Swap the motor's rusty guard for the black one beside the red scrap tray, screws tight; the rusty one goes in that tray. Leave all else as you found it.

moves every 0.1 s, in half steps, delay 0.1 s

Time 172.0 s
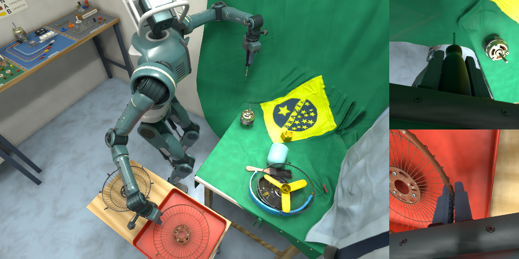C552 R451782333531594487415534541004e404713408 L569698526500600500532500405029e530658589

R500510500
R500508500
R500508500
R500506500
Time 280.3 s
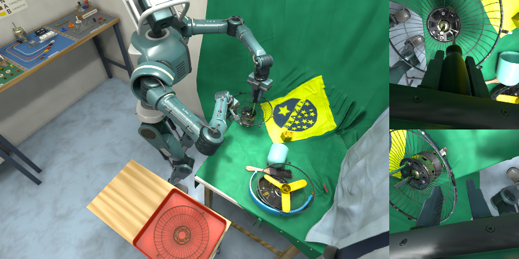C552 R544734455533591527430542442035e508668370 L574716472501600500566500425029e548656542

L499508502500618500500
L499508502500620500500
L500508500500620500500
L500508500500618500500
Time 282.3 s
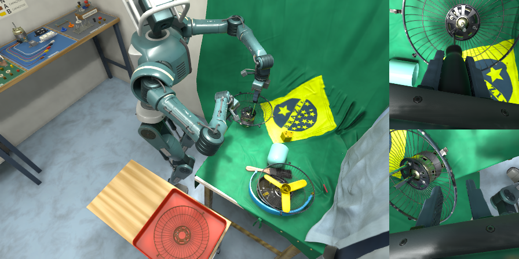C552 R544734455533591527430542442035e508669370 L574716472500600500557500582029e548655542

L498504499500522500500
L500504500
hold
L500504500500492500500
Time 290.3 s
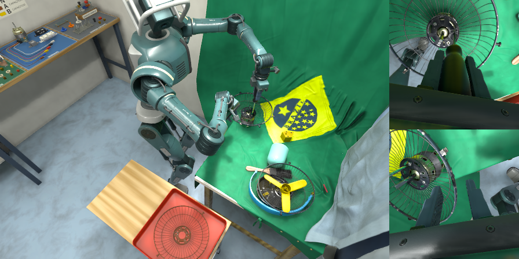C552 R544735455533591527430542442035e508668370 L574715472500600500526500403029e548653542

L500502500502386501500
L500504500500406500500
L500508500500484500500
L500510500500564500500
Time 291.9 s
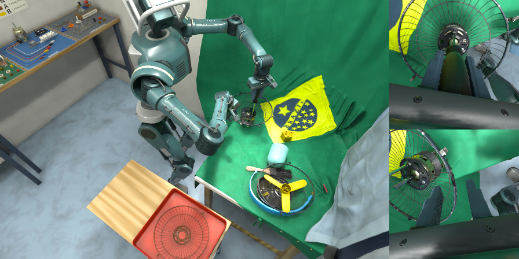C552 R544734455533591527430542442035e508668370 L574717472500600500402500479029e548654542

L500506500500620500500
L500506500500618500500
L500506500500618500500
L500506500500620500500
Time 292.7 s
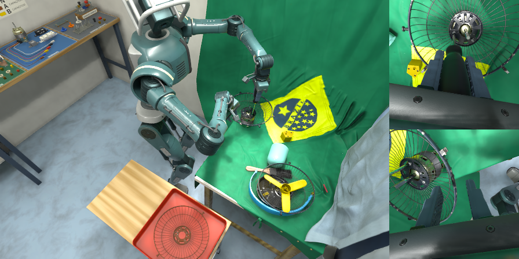C552 R544735455533591527430542442035e508668370 L574717472500600500501500600029e548655542

L498504499501606498500
L500504500500588500500
L500504500500552500500
L499504502500520500500
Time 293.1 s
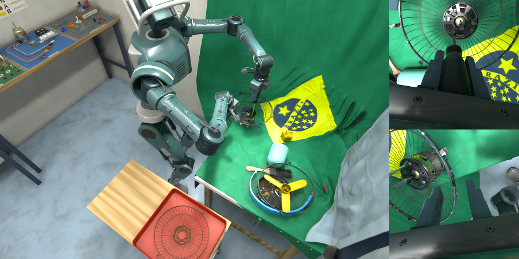C552 R544735455533591527430542442035e508668370 L574717472500600500571500570029e548655542

hold
hold
L500496500500462500500e501492496
L500492500500424500500
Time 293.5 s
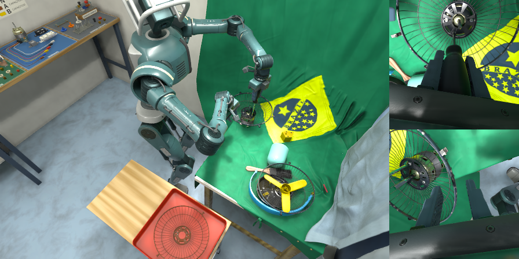C552 R544735455533591527430542442035e508668370 L574717472500600500577500564029e548655542

L500492500500400500500
L500496500501388503500
L500498500501382503500
L500498500500382500500
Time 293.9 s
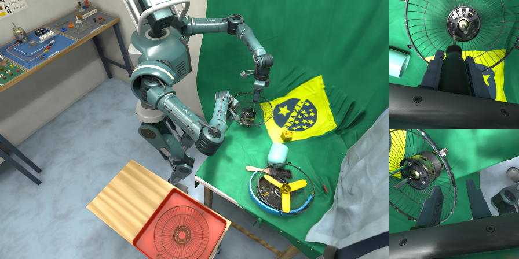C552 R544735455532591527430542442035e508668370 L574716472500600500518500598029e548654542

L500498500500384500500
L500500500500382500500
L500500500500382500500
L500500500500382500500e503492499
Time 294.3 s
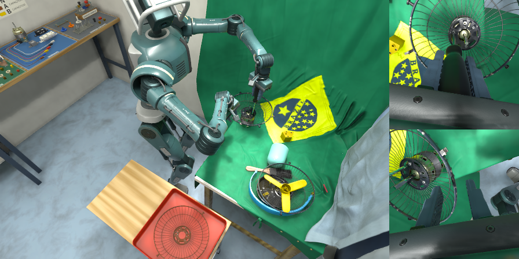C552 R544735455532591527430542442035e508668370 L574715472500600500435500576029e548654542

L500500500499382502500
L500498500502382501500
L500498500502380501500
L500500500500380500500
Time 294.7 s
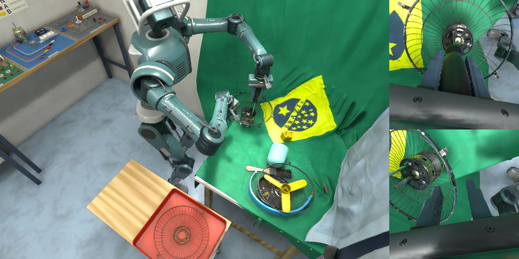C552 R544735455533591527430542442035e508668370 L574715472500600500400500496029e548653542

L500500500500382500500
L499500502499382502500
L500500500499382502500
L500500500502382501500
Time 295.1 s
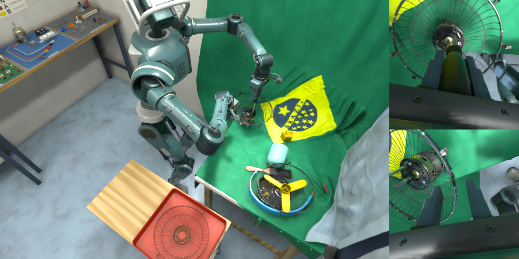C552 R544735455533591527430542442035e508668370 L574715472500600500441500419029e548653542

L498500499502382501500
L500500500502382501500
L500500500500382500500
L500500500500384500500
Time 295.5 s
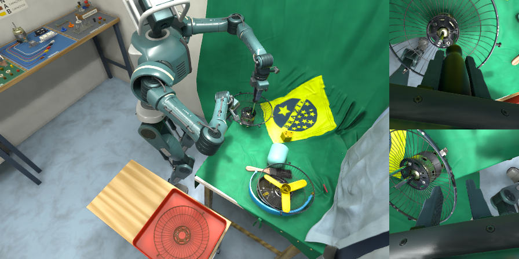C552 R544735455532591527430542442035e508668370 L574716472500600500526500404029e548653542

L500500500499386502500
L500504500501406503500
L500508500500482500500
L500512500500564500500
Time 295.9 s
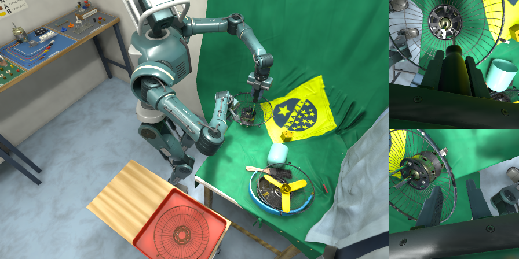C552 R544735455532591527430542442035e508668370 L574716472500600500588500453029e548653542

L500508500500604500500
L498506499500616500500e500496500
L499506502500618500500
L499506502500620500500
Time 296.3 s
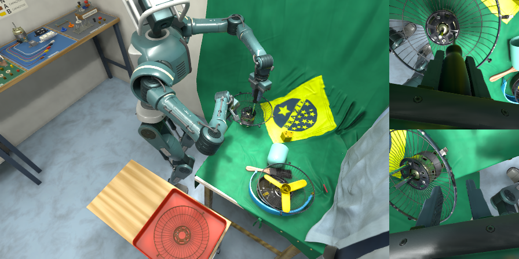C552 R544735455533591527430542442035e508668370 L574717472500600500542500409029e548653542

L499506502500620500500
L499506502500620500500
L500506500500620500500
L500506500500620500500
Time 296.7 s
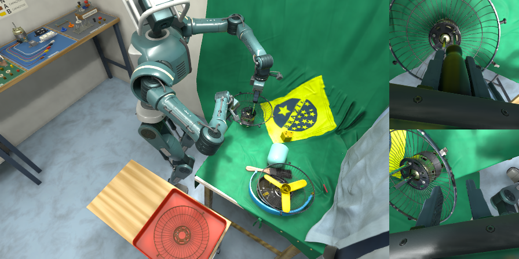C552 R544735455533591527430542442035e508668370 L574717472500600500456500410029e548653542

L499506502500618500500
L499506502500620500500
L499506502500620500500
L500506500500620500500
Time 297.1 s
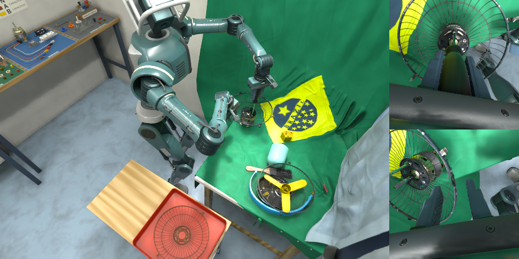C552 R544735455533591527430542442035e508668370 L574717472500600500402500479029e548654542

L500506500500620500500
L500506500500620500500e501494498
L499506502500620500500
L500506500500620500500
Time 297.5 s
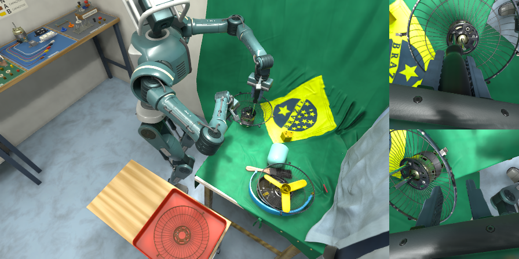C552 R544735455533591527430542442035e508668370 L574717472500600500423500563029e548654542

L500506500500620500500
L500506500501620498500
L497506501499620497500
L499506502498618499500
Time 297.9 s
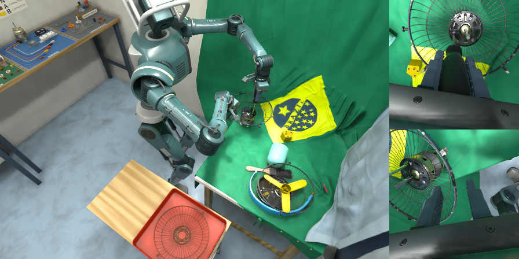C552 R544734455533591527430542442035e508668370 L574717472500600500501500600029e548654542

L500504500500606500500
L500504500500588500500
L500504500500554500500
L500504500500520500500
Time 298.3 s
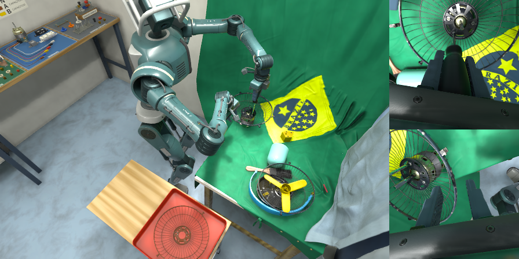C552 R544735455533591527430542442035e508668370 L574717472500600500571500570029e548654542

hold
hold
L500496500500464500500
L500492500500424500500
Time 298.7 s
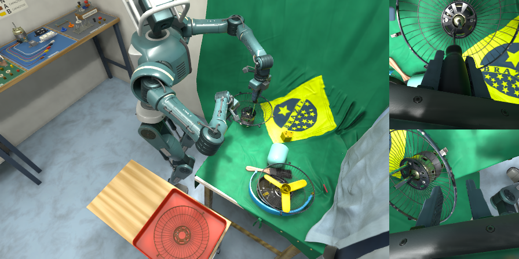C552 R544735455533591527430542442035e508668370 L574717472500600500577500564029e548654542

L500492500500400500500
L500496500501390503500
L500498500501384503500e501492498
L500500500500382500500
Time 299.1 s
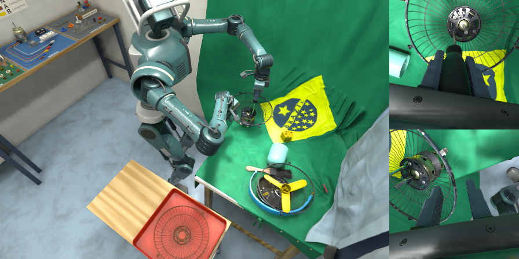C552 R544735455533591527430542442035e508668370 L574716472500600500518500598029e548654542

L500500500500382500500
L500500500500382500500
L500498500500382500500
L500498500502382501500
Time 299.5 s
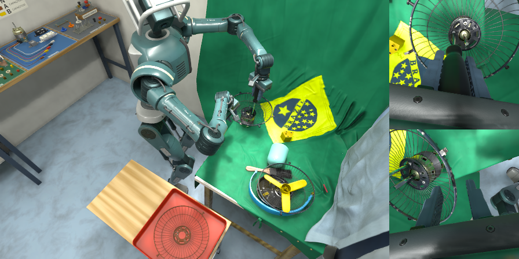C552 R544735455532591527430542442035e508668370 L574716472500600500434500575029e548653542

L500500500501382503500
L500500500500384500500
L499500502500384500500
L499500502500382500500
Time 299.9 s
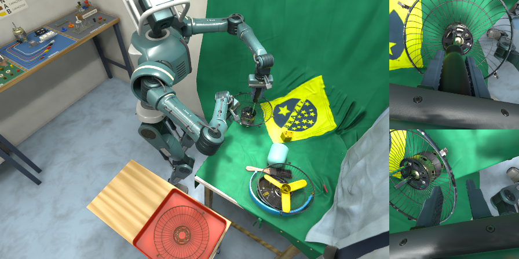C552 R544735455532591527430542442035e508668370 L574716472500600500400500496029e548653542

L500500500500380500500
L500500500502382501500
L500498500501382503500e501494498
L500498500500382500500
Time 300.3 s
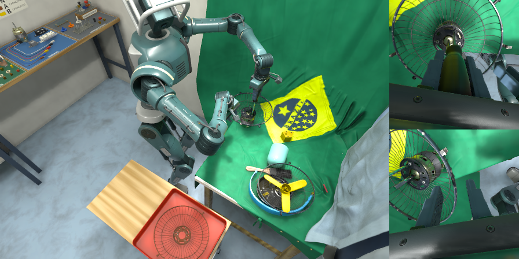C552 R544735455532591527430542442035e508668370 L574716472500600500441500420029e548653542

L500500500500382500500
L498500499500380500500
L498500499501382503500
L500500500501382503500
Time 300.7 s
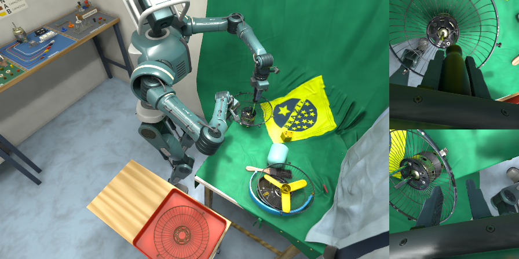C552 R544735455532591527430542442035e508668370 L574716472500600500526500403029e548652542

L500502500500388500500
L500504500500406500500e498494499
L500508500500482500500
L500510500500564500500
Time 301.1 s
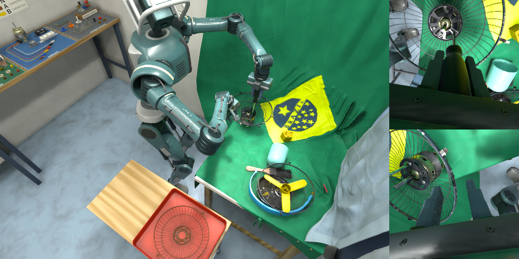C552 R544735455532591527430542442035e508668370 L574716472500600500588500453029e548652542

L500508500500604500500
L500506500500616500500
L500506500500618500500
L500506500500620500500
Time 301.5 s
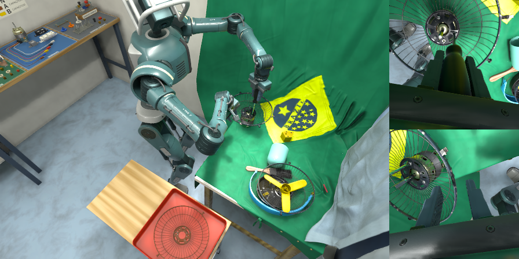C552 R544734455533591527430542442035e508668370 L574717472500600500542500409029e548652542

L499506502500620500500
L499506502500620500500
L499506502500620500500
L499506502500620500500
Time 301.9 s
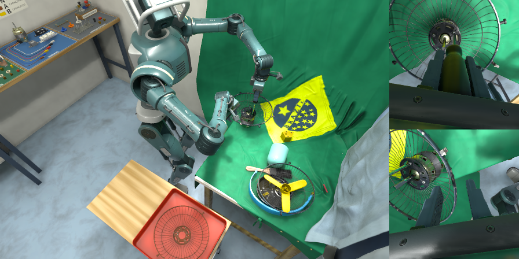C552 R544735455533591527430542442035e508668370 L574717472500600500456500410029e548653542

L499506502500622500500
L499506502500620500500
L499506502500620500500e501498498
L500506500500620500500
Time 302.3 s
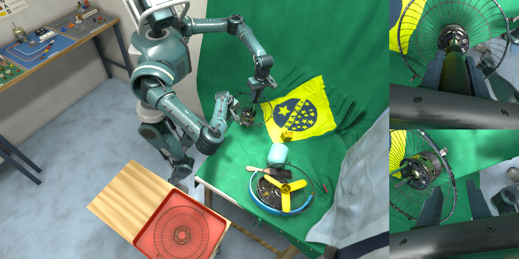C552 R544735455533591527430542442035e508668370 L574717472500600500402500479029e548654542

L500506500500620500500
L500506500500620500500
L499506502500620500500
L499506502500620500500
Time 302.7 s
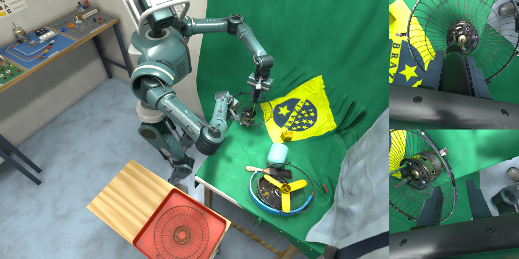C552 R544735455533591527430542442035e508668370 L574717472500600500423500563029e548653542

L499506502500620500500
L500506500500620500500
L500506500500620500500
L500506500500618500500
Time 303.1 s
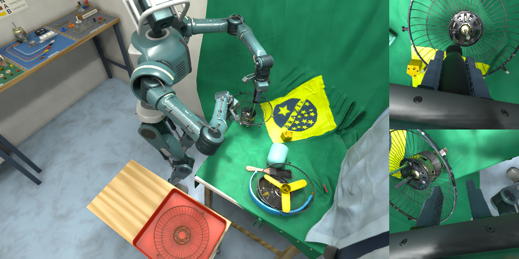C552 R544735455533591527430542442035e508668370 L574717472500600500501500600029e548654542

L497504501498608499500
L497504501498590499500
L500504500500552500500
L500504500500518500500
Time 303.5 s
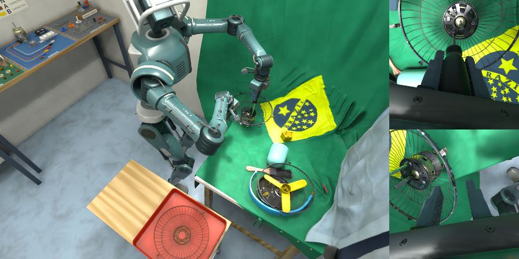C552 R544735455533591527430542442035e508668370 L574717472500600500572500570029e548654542

hold
hold
L500496500500464500500e501490498
L500492500502424501500
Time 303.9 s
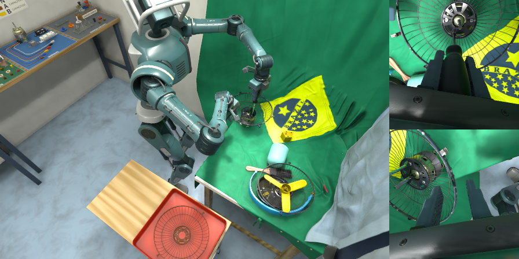C552 R544735455533591527430542442035e508668370 L574717472500600500577500564029e548654542

L500492500502402501500
L500496500500390500500
L500498500500384500500
L500500500500382500500
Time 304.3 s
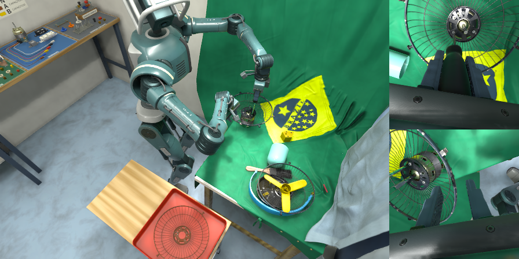C552 R544735455533591527430542442035e508667370 L574716472500600501518499598029e548653542

L500500500499382502500
L500498500499380502500
L502500501500380500500
L500500500502382501500e501492498
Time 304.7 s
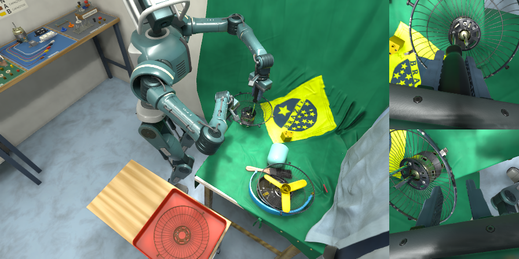C552 R544735455532591527430542442035e508667370 L574716472499600500434500575029e548653542

L500500500502382501500
L500498500500382500500
L500500500500382500500
L500500500500382500500
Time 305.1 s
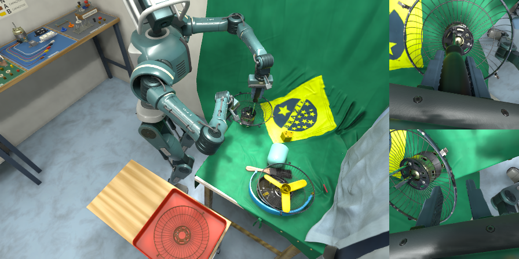C552 R544735455533591527430542442035e508667370 L574716472500600500400500496029e548652542

L500500500502382501500
L499500502501382503500
L498498499499380502500
Re502500501 L498498499500380500500e500492500
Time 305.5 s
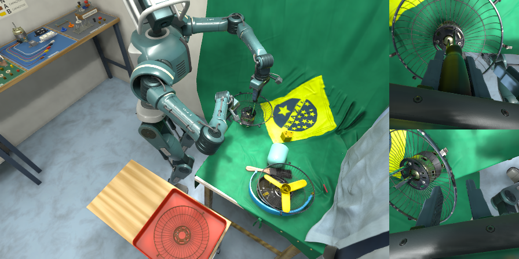C552 R544735455533591527430542442035e508667370 L574716472500600500441500420029e548652542

L500500500502382501500
L500500500502384501500
L500498500500382500500
L500500500500382500500
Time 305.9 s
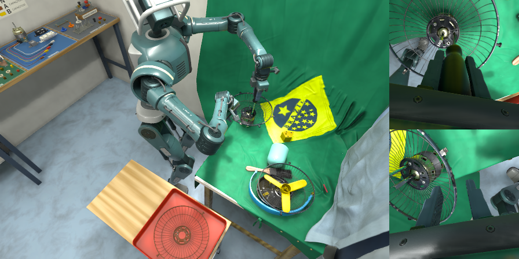C552 R544735455532591527430542442035e508667370 L574716472500600500526500403029e548651542

L500502500502386501500
L500504500502406501500
L500508500500484500500
L500512500498564499500
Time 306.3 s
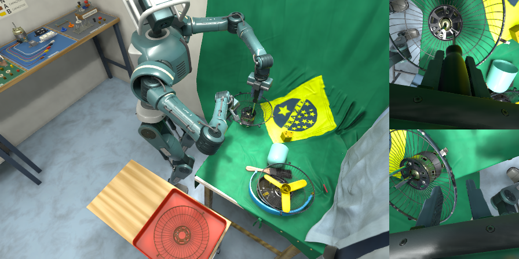C552 R544735455533591527430542442035e508667370 L574716472500600501588500453029e548651542

L500508500498602499500
L500506500500614500500
L500506500500618500500
L499506502500620500500e502502501
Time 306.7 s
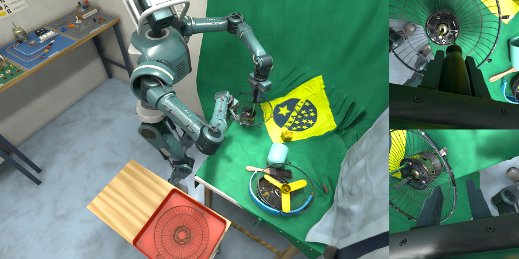C552 R544735455533591527430542442035e508667370 L574717472500600500543500410029e548652542

L499506502500620500500
L499506502500620500500
L500506500500620500500
L500506500500620500500
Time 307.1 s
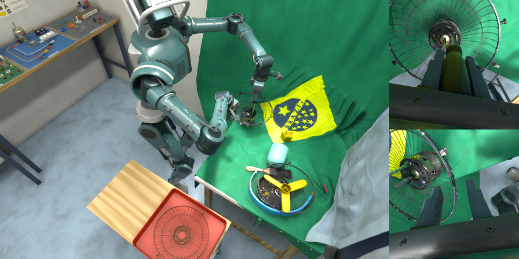C552 R544735455533591527430542442035e508667370 L574717472500600500456500410029e548652542

L499506502500620500500
L499506502500620500500
L499506502500620500500
L500506500500620500500
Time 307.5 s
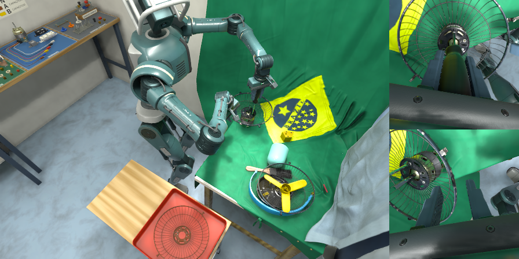C552 R544735455533591527430542442035e508667370 L574717472500600500402500479029e548653542

L500506500500620500500e501498498
L499506502500620500500
L499506502500618500500
L499506502501620498500
